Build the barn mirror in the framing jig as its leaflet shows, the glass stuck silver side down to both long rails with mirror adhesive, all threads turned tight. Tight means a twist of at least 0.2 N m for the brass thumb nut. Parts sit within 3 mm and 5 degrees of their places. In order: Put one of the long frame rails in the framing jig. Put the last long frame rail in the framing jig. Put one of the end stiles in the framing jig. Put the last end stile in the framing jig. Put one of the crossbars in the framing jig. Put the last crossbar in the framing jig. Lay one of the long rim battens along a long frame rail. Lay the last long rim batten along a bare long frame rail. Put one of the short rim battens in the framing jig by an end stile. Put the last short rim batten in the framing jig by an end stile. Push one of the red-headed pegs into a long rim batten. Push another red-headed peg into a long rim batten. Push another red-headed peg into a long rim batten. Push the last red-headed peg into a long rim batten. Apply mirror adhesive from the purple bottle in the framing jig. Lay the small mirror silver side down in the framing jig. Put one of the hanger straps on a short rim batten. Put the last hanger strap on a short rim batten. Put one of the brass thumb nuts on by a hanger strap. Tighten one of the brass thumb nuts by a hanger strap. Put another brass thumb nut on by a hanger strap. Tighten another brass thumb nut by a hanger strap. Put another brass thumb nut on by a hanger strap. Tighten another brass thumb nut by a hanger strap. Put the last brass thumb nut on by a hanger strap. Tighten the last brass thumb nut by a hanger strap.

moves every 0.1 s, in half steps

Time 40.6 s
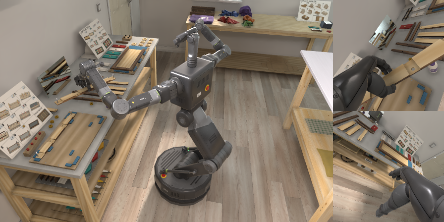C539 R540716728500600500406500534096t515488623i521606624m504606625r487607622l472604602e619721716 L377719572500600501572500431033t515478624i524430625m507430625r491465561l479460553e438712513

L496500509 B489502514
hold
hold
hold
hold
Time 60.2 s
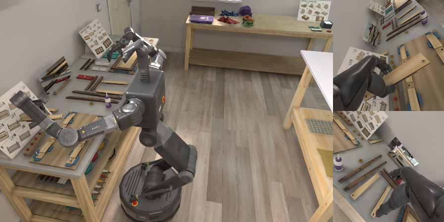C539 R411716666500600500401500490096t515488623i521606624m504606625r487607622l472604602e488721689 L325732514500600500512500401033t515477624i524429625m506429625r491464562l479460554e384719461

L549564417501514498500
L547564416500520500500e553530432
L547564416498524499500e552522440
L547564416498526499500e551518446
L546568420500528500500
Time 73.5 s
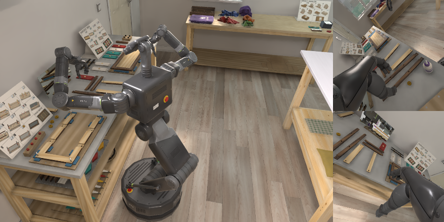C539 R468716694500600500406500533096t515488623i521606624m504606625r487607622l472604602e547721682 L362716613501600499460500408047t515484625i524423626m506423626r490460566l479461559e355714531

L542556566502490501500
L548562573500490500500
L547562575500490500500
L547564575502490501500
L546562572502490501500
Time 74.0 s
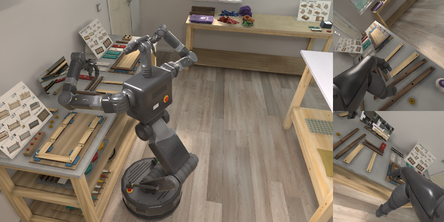C539 R468716695500600500406500533096t515488623i521606624m504606625r487607622l472604602e547721682 L373732631500600499468499405047t515484625i524423626m506423626r490460566l479461559e357721542

L547562570502490501500
L548562573502490501500
L548562573502490501500e523520555
L546564572502490501500
L538570561502490501500
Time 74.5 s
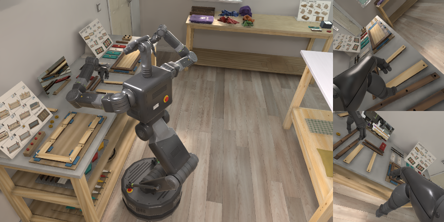C539 R468716695500600500406500533096t515488623i521606624m504606625r487607622l472604602e547720682 L387750653500600499477499403047t515484625i524423626m506423626r490460566l479461559e363727557

L529574546502492501500
L515564525
L506546507
L501524498
hold
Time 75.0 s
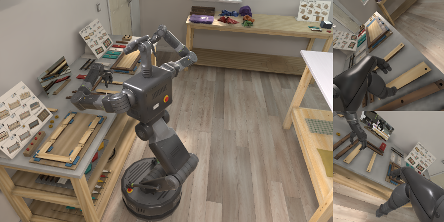C539 R468716694500600500406500533096t515488623i521606624m504606625r487607622l472604602e547720682 L390763658500600500480500402047t515484625i524423626m506423626r490460566l479461559e367735561

hold
hold
L498514499
L498532499
L499550497501498498500
L499558497
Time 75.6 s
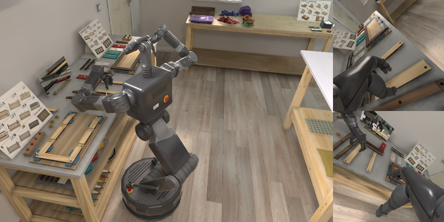C539 R468716695500600500406500533096t515488623i521606624m504606625r487607622l472604602e547720682 L390769658500600500481500402047t515484625i524423626m506423626r490460566l479461559e368738560

L499554497
L501542498
L501528498
L501518498
hold
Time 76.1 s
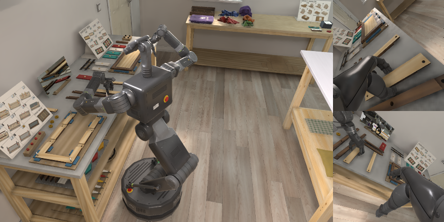C539 R468716695500600500406500533096t515488623i521606624m504606625r487607622l472604602e547720682 L390780658500600500481500402047t515484625i524423626m506423626r490460566l479461559e370744559

hold
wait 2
Lt500497500i500504500m500503500
Lt500494500i500506500m500505500
Li500506500m500505500
Lt500495500i500506500m500506500
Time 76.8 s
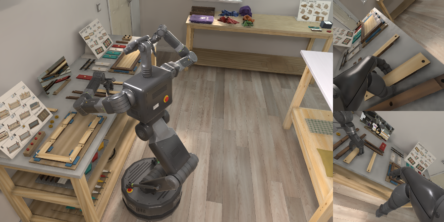C539 R468716695500600500406500533096t515488623i521606624m504606625r487607622l472604602e547720682 L390780658500600500481500402037t515480625i524428626m506427626r490460566l479461559e370744559

Lt500495500i500504500m500505500
Lt500499499i500502499m500501499
Lt501492498i499504498m500503498r500500499l500500499
Lt501485497i499507498m500506498r500500497l501500497
Lt502481496i499509498m500508498
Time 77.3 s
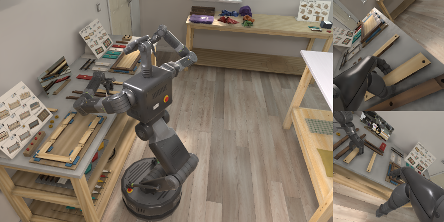C539 R468716695500600500406500533096t515488623i521606624m504606625r487607622l472604602e547720682 L390780658500600500481500402034t515479624i524430625m506429625r490460565l479461558e370744559

Lr500500497l501499497
Lt501483496i499510498r500500497
Lr500500497l500500498
Lr500500497l500500498
Lr500503499
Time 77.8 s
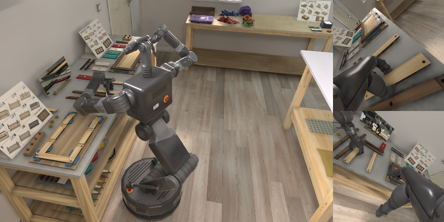C539 R468716695500600500406500533096t515488623i521606624m504606625r487607622l472604602e547720682 L390780658500600500481500402033t515478624i524430625m506430625r491460559l479460554e370744559

hold
hold
Lr500502502
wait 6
L499484497
L499466497
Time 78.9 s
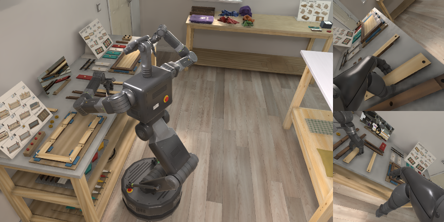C539 R468716695500600500406500533096t515488623i521606624m504606625r487607622l472604602e547720682 L390780658500600500481500402033t515478624i524430625m506430625r491465562l479460554e370744559

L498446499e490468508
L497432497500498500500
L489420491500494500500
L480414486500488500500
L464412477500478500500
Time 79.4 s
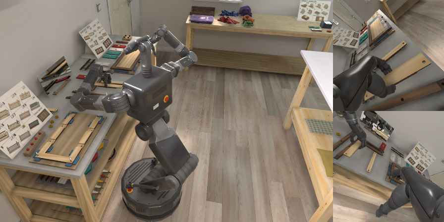C539 R468716695500600500406500533096t515488623i521606624m504606625r487607622l472604602e547720682 L388764657500600500484501401033t515478624i524430625m506430625r491465562l479460554e366734559

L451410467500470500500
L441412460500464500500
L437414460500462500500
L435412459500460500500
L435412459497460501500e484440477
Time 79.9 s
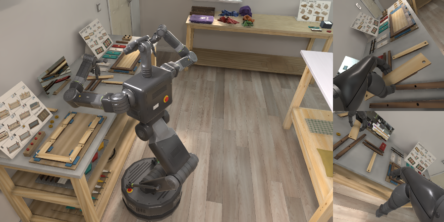C539 R468716694500600500406500533096t515488623i521606624m504606625r487607622l472604602e547720682 L374741649500600501514501401033t515478624i524430625m506430625r491465562l479460554e361723553

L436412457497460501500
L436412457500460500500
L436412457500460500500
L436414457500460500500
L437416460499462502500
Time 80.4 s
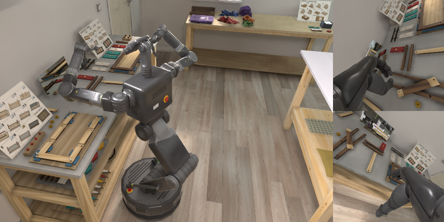C539 R468716695500600500406500533096t515488623i521606624m504606625r487607622l472604602e547720682 L356716637500600501552500415008t516461620i523440623m506437623r491465562l479460554e358708548

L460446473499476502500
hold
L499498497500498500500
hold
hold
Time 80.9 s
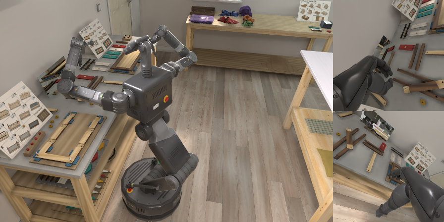C539 R468716695500600500406500533096t515488623i521606624m504606625r487607622l472604602e547721682 L350710634500600500561500421008t516461620i523440623m506437623r491465562l479460554e358703548

Li500499500
Lt500507503i500491503m500505496
Lt499520506i498478505m499516482r500499501l500500501
Lt499540504i496466502m499519466r500498502l500500502
Lt500541500i495470498m499512462l500501503
Li496479496m501502473r499497503l500502503
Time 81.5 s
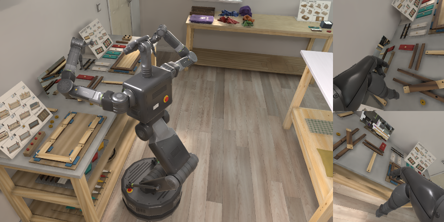C539 R468716695500600500406500533096t515488623i521606624m504606625r487607622l472604602e547720682 L350710634500600500561500421059t515504625i518402626m505457582r491463564l479461556e358703548

Lt500514497i496489497m501500487
Lm501500495r500498502l500500502
Lr500499501
L500504496501500498500t500493501i500509502l500499502
L496526494505502494500t500487501i500512502
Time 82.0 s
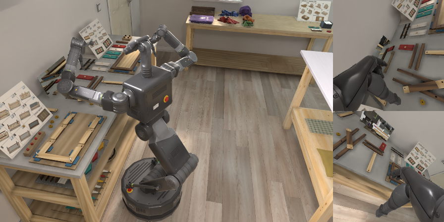C539 R468716695500600500406500533096t515488623i521606624m504606625r487607622l472604602e547720682 L351710634501600501561500421064t515507624i515400625m506457574r490460566l479461559e358703548

L493554492508506486500t500486501i500511501
L489586491514510480500t500488500i500510500
L487604490518512475500t500488500i500511500
L485616489519512473500t500489500i500511500
L487606490516512474500t500495500i500504500
